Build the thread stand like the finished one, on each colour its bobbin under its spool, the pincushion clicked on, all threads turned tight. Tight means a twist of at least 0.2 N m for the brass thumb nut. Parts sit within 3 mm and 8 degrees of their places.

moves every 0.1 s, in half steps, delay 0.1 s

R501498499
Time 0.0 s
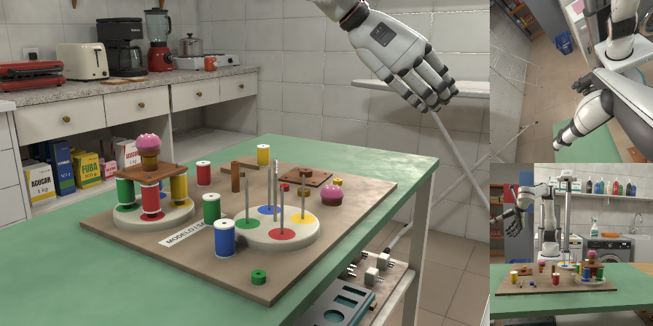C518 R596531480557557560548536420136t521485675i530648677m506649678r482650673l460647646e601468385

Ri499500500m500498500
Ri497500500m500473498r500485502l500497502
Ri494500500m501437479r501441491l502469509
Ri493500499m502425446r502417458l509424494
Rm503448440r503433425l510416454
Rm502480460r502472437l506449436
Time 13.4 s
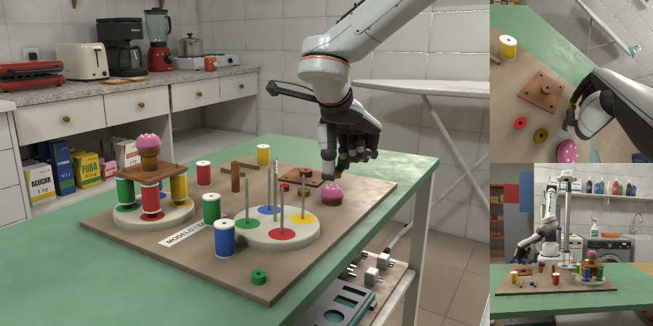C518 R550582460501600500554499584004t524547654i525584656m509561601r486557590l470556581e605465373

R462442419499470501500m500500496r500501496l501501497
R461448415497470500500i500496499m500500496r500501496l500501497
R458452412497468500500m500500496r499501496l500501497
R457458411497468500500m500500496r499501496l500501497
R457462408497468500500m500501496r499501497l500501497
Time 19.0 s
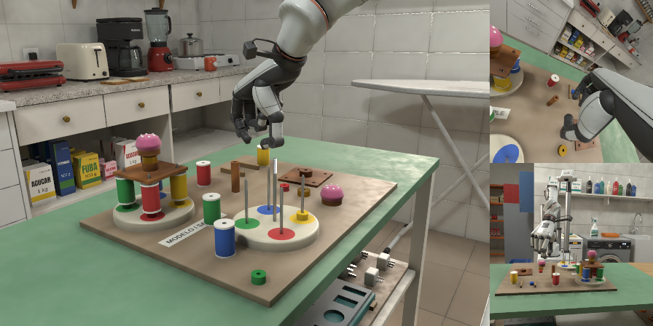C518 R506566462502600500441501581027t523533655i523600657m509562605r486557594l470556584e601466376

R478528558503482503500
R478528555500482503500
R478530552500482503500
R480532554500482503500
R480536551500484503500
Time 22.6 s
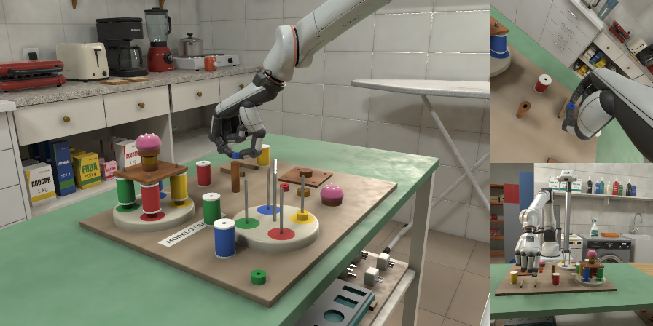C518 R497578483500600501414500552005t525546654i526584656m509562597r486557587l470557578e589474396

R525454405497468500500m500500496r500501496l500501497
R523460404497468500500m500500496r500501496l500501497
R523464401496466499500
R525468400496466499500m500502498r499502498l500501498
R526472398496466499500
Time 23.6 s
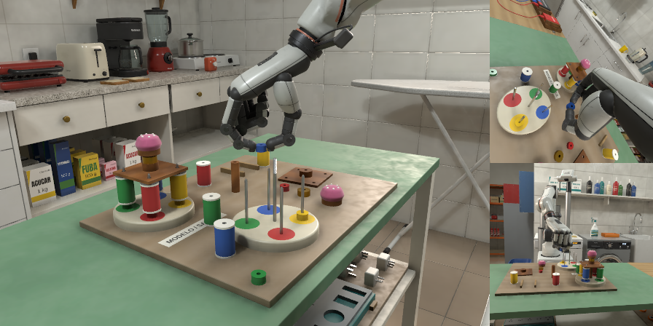C518 R509560428500600502400500491006t525546654i526584656m509564589r486561579l469559572e613463366

R509522472496490499500
R504516487
R501504496
hold
hold
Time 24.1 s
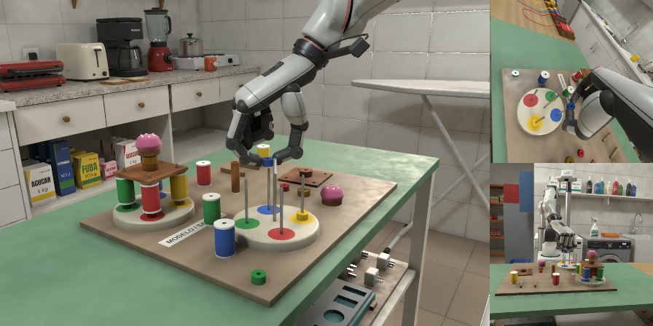C518 R511564422500600500401501484006t525546654i526584656m509564589r486561579l469559572e613463366

R503502503500500503500
R504506504501500507500
R504506501
R503504500
R500506500
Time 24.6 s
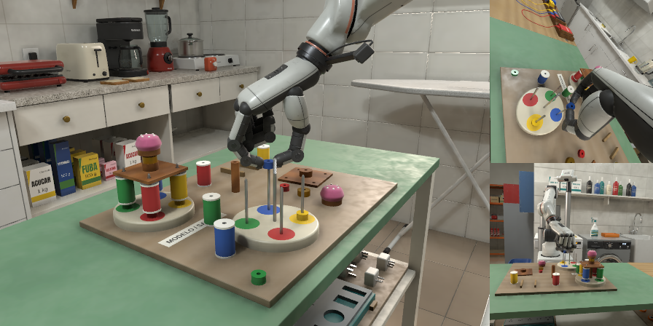C518 R511565423497600501401498484006t525546654i526584656m509564589r486561579l469559572e614463366

R501508501
R503508500
R503508500
hold
R500502500
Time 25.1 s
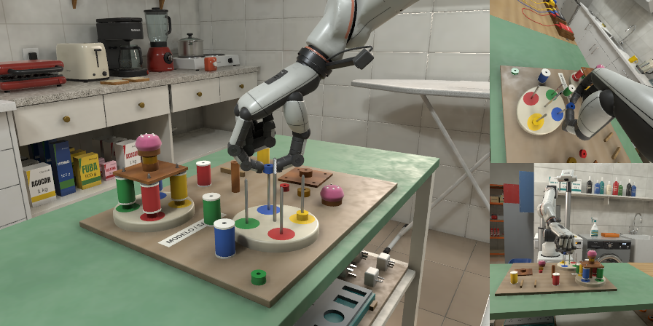C518 R511567423498600501401498484006t525546654i526583656m509564589r486561579l469559572e613463366

hold
hold
R503524500
R503552500
R500568500
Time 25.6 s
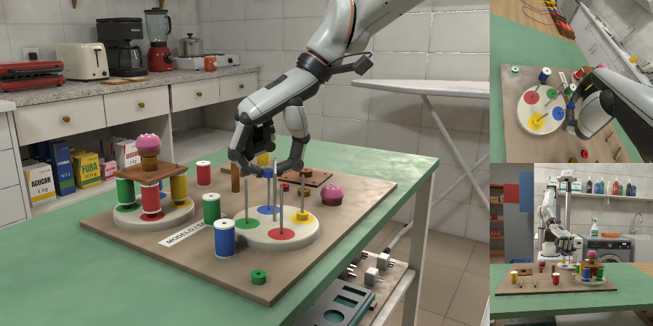C518 R511571423498600501401498484006t525546654i526583656m509564589r486561579l469559572e613463367

R500564500
R503554500
R503536500
R503518500
hold
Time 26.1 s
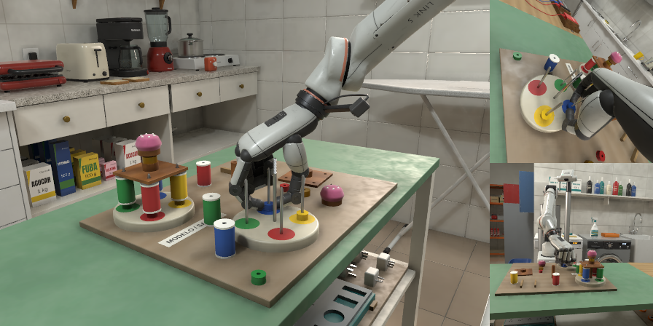C518 R511585423498600501401498484006t525546654i526583656m509564589r486561579l469559572e607464373

hold
R501500499t500502499i500498499
Rt500500501i500499500
R501498499t500499500i500501500
R500494500t500498500i500502500
R501474501t500497500i500502500
R501450501t500497500i500503500
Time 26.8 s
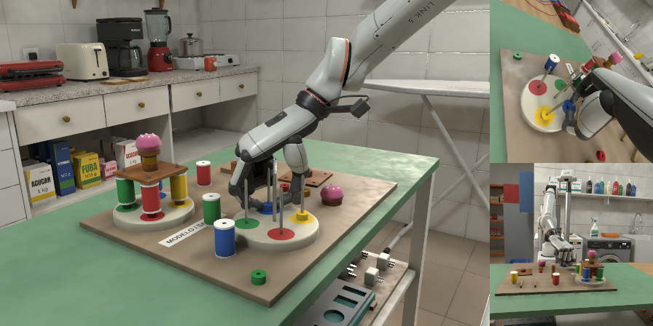C518 R511584423498600501401498484008t525544654i526585656m509564589r486561579l469559572e608464372

R500434497497500500500t500492500i499509500m500499506r500498505l501498505
R496428493496498499500t498488502i498514500m500499508l500498504
R490416482492496497500t499491500i498512500m500500508r500498509l501497508
R482406467484496496500m500500509r500498507l500499505
R471414450477494494500t500499499m500499508r500500505l500500504
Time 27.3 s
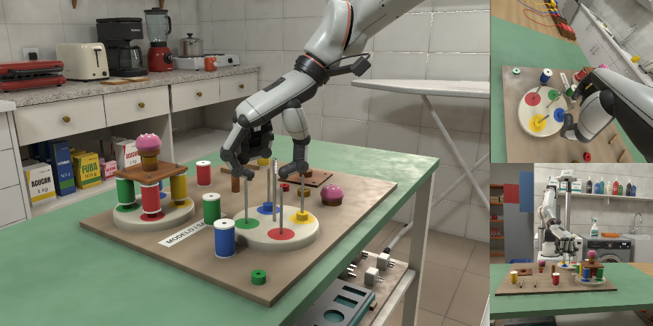C518 R510567421498600498402498483027t524533655i524599656m509563597r486559586l469557577e612463368

R461430435470490493500r500500503l501500502
R452462423465490490500m500500503r500500503l501500502
R450498418462490487500l501500502
R452540423463490488500r500499502l500500502
R461570435469492491500l500499502
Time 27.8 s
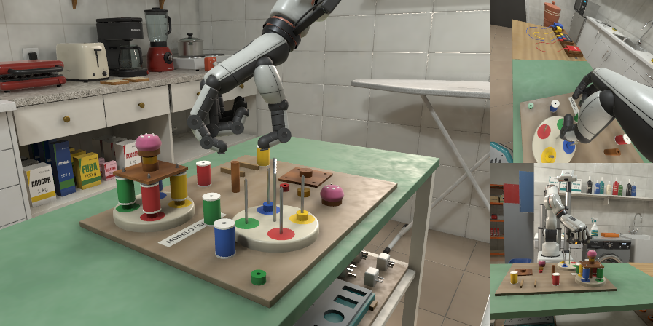C518 R498554399509595469403501475028t524532654i523601656m509562605r486558593l470556583e601465374

R475586455477496494500
R486586474487498499500
R496568487493500501500
R500548494
R501524499
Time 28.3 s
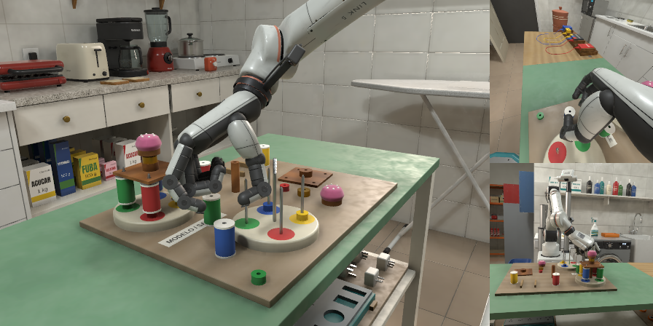C518 R493574390514589456404501471028t524532655i523601656m509562606r486557594l469555585e590469381

hold
hold
hold
R503504500t501508500i501495500
R504512499
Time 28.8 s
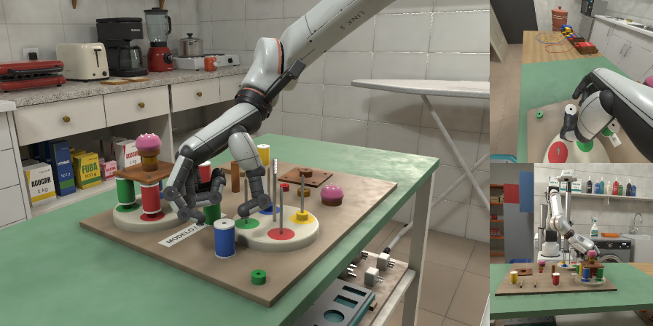C518 R493576390513589456404500472028t524532655i523601656m509562606r486557594l469555585e590470382

R504518499i500495500
R503520500i500495500
R501518501
R503512500t500501500i501495500
R501506499t500502500i501495500
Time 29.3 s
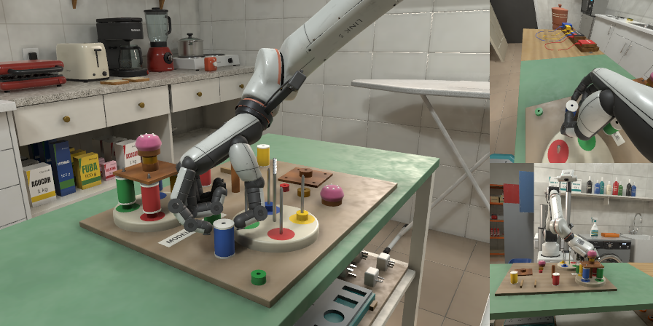C518 R493580390513589456404500471016t525540655i524593656m509562606r486557594l469555585e588470383

Rt500502500i501495500
Rt500499500i499500500
R503496500t500502499i500498499m500500498r500500498l501500499
R503488500t500505498i500495498m500499495r500500496l501501496
R503474500t500507498i501494497r500500496
